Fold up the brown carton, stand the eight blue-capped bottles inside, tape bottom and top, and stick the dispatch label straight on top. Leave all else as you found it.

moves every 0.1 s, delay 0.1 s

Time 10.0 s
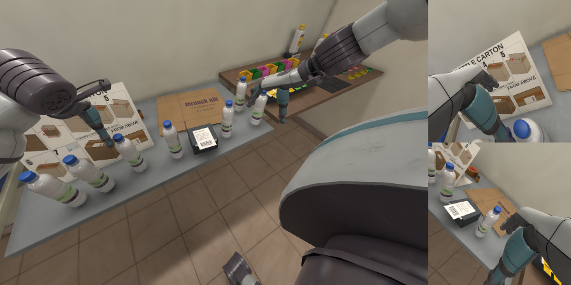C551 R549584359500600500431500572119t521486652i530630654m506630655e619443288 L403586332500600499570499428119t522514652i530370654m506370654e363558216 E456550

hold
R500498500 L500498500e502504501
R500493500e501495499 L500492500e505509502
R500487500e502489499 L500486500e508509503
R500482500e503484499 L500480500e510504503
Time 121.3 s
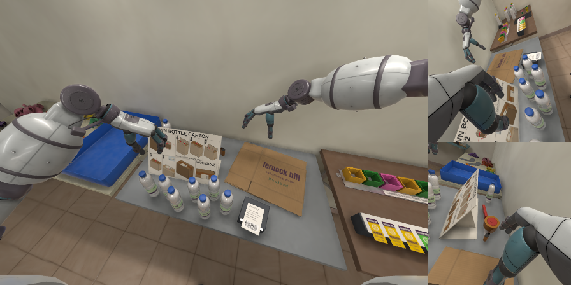C547 R556619388489598486422501562119t521486652i533629654m509630655e639514297 L436605340500600500403500476045t522474653i533410654m509409654e351599256 E500546

hold
hold
hold
hold
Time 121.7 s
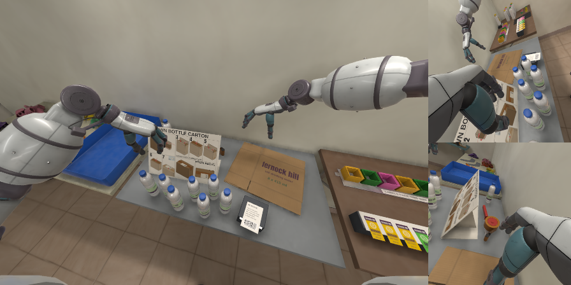C546 R556619388489598487422500562119t521486652i533629654m509630655e639514298 L436605340500600500403500476045t522474653i533410654m509409654e350599258 E500546

hold
hold
hold
hold
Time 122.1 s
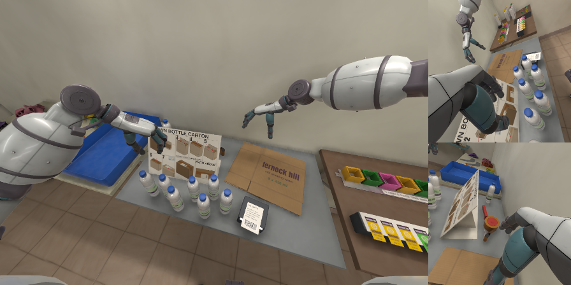C546 R556618388489598486422500562119t521486652i533629654m509630655e639514298 L436605340500600500403500476045t522474653i533410654m509409654e350599258 E500546

R500500501
R502499500
R504498499500501500500
R507497498500502501500
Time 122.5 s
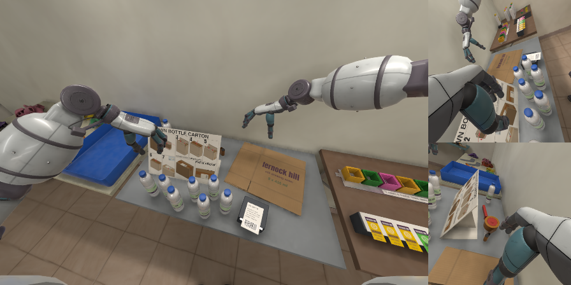C547 R556618388489598486422500562119t521486652i533629654m509630655e639514297 L436605340500600500403500476045t522474653i533410654m509409654e350599258 E500546

R509495498500502501500
R511495498500503501500
R512494498500503501500
R514493497500504501500e508494488
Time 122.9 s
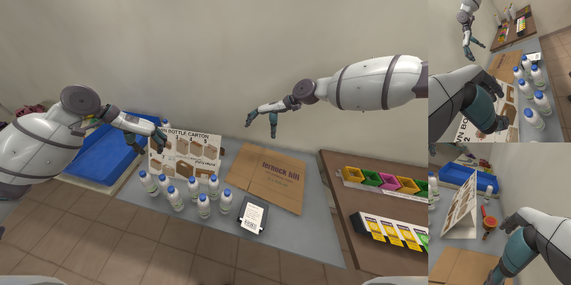C547 R560617387488598487424499565119t521486652i533629654m509630655e642514295 L436605340500600500403500476045t522474653i533410654m509409654e350599258 E500546

R516492496500504501500e508493487
R518492495500505502500e511496484
R519491494500505502500e512497483
R520492493500505503500e513498481
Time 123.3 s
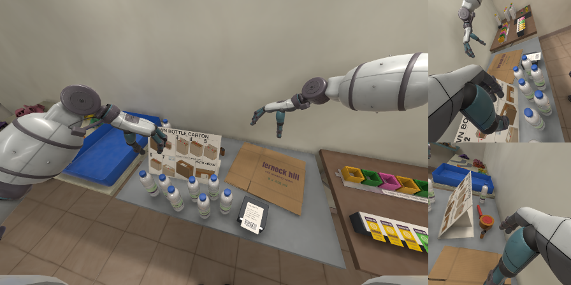C547 R566613386485598488428497570119t521486652i533629654m509630655e646512289 L436605341500600500403500476045t522474653i533410654m509409654e350599258 E500546

R520489493500506503500
R521489492500506503500
R521491489499506504500
R522490489499507505500e515501474
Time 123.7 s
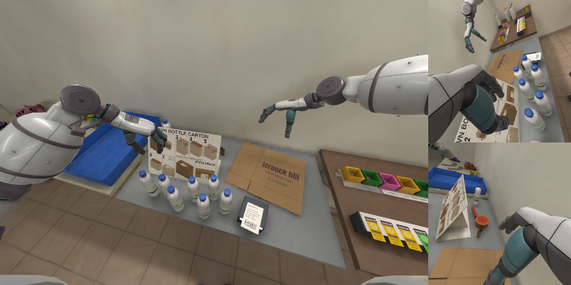C547 R575609383479597490435494576119t521486652i533629654m509630655e652511280 L436605340500600500403500476045t522474653i533410654m509409654e350599258 E500546

R521489488500508505500e514500473
R520490487500508505500e515504471
R519491486500507506500e515506470
R517492485499507507500e515509469
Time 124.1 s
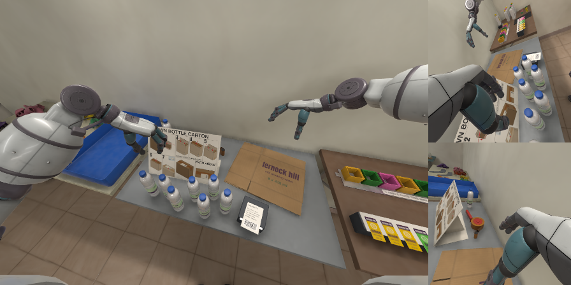C547 R584605378471595492445490583119t521486652i533629654m509630655e659512267 L436605341500600500403500476045t522474653i533410654m509409654e350599258 E500546

R516492485499508508500e515513468
R514492484500508509500e514515468
R511493483500507510500e513517468
R508493483499507510500e512521469
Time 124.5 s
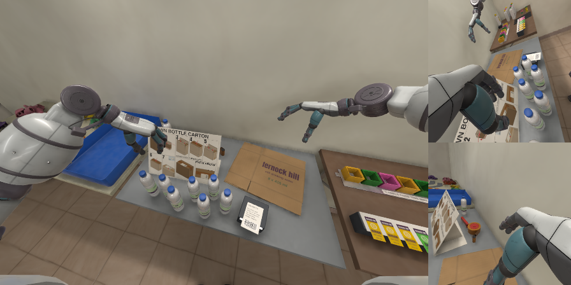C547 R590601371459591496456484588119t521486652i533629654m509630655e665517253 L436605340500600500403500476045t522474653i533410654m509409654e350599258 E500546

R505494484499507511500e511523469
R503496484500507512500e510526470
R501496485500506512500e508529471
R499497486500505512500e507531474
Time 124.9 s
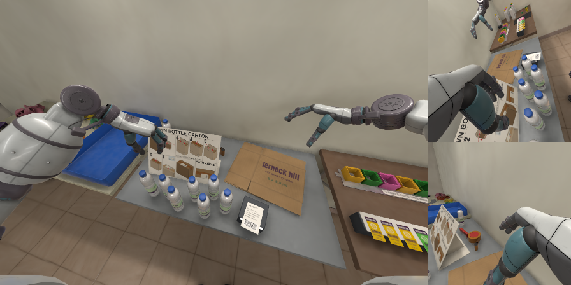C547 R592598364444583501469478592119t521486652i533629654m509630655e670527239 L436605340500600500403500476045t522474653i533410654m509409654e350599258 E500546

R498498488500504511500e504531476
R498500490500503509500e503531480
R499502492500502508500e501530483
R500504496500502507500e499530486
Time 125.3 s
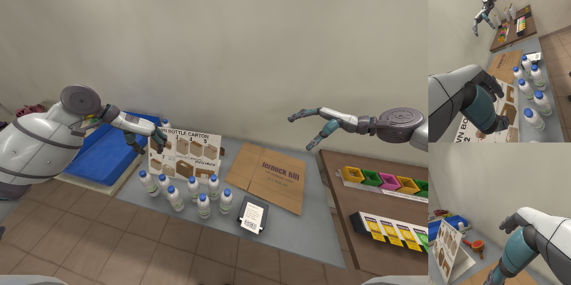C547 R591597359432573505479474594119t521486652i533629654m509630655e672541229 L436605341500600500403500476045t522474653i533410654m509409654e350599258 E500546

R501507498501501505500e498530491
R502508501501500503500e498528494
R504511502e497525498
R504515503500499500500e497525499
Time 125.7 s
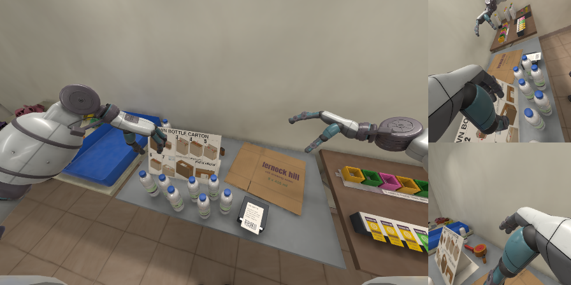C547 R591599358427568507482471594119t521486652i533629654m509630655e672553225 L436604340500600500403500476045t522474653i533410654m509409654e350599258 E500546

R503513505e496523502
R502517506500499499500e496523504
R500515507501498498500e495522507
R498518507501497498500e495521509
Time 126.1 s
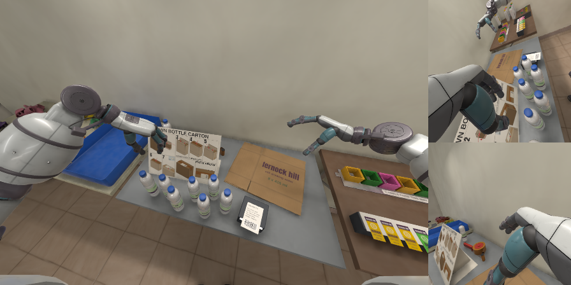C547 R592605360427568506481471594119t521486652i533629654m509630655e670564226 L436605340500600500403500476045t522474653i533410654m509409654e350599258 E500546

R495515509501497498500e494520511
R492518509500497498500
R490514510500497498500
R488516510499496497500
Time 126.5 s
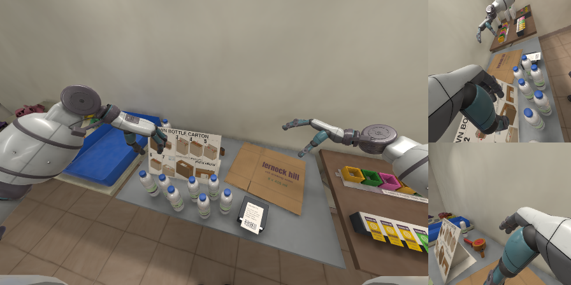C547 R589613364428570503476471592119t521486652i533629654m509630655e667573230 L436605341500600500403500476045t522474653i533410654m509409654e350599258 E500546

R487514511500496497500e493515519
R485512512501496497500e493513520
R484513512500496497500e492513521
R482511513500495496500e491512523
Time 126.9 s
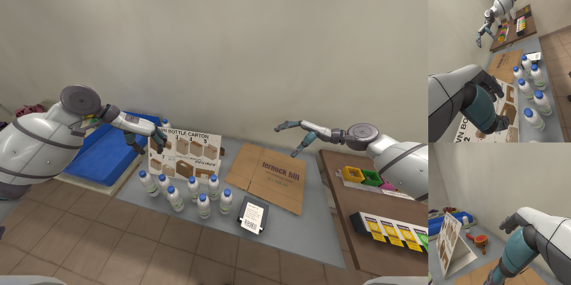C547 R584619367431573498469472591119t521486652i533629654m509630655e664581238 L436605340500600500403500476045t522474653i533410654m509409654e350599258 E500546

R481510513501495496500e490511524
R480510514501495496500e490510524
R480509514500495496500e490508525
R480508514500494495500e489506526
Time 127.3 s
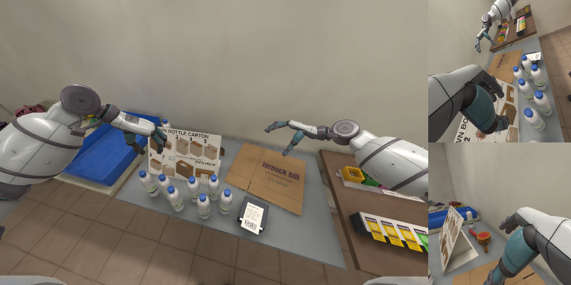C547 R575624373436576494460474588119t521486652i533629654m509630655e659586248 L436604340500600500403500476045t522474653i533410654m509409654e350599258 E500546

R479506514501494495500e489504526
R479505513501495494500e489502525
R479505512501495494500e489501525
R481502514501495494500e490499526
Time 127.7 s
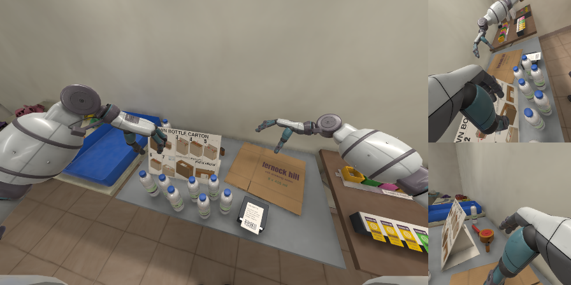C547 R567628379442581488450477584119t521486652i533629654m509630655e654588260 L436605340500600500403500476045t522474653i533410654m509409654e350599258 E500546

R481503514501495494500e490498526
R481502513501495494500e489497525
R483498513502495494500e489495524
R484499512502495493500e489494523
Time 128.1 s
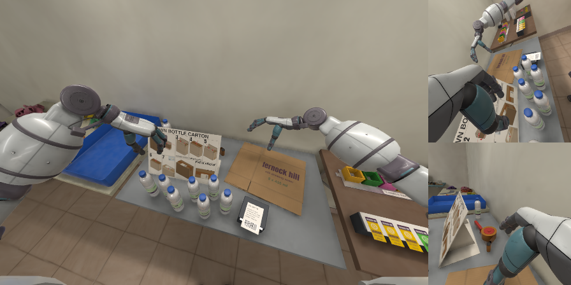C547 R558629384451586485442480579119t521486652i533629654m509630655e650588271 L436605340500600500403500476045t522474653i533410654m509409654e350599258 E500546

R484501511501495493500e490494523
R485498512501496494500e490492522
R486499511501496494500e490492521
R487496511502496493500e490491520
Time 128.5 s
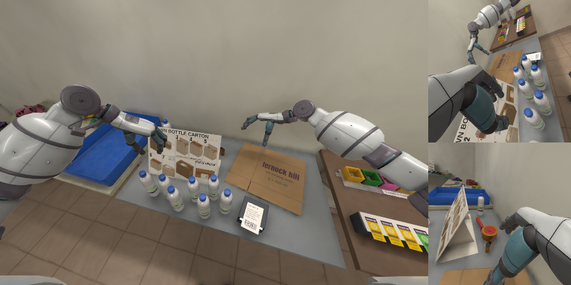C547 R552629389460590483435485574119t521486652i533629654m509630655e645585281 L436605340500600500403500476045t522474653i533410654m509409654e350599258 E500546

R489497510502496493500e491491519
R490496510502497494500e492490517
R490497510502497494500e492491516
R492496509502497494500e492490515
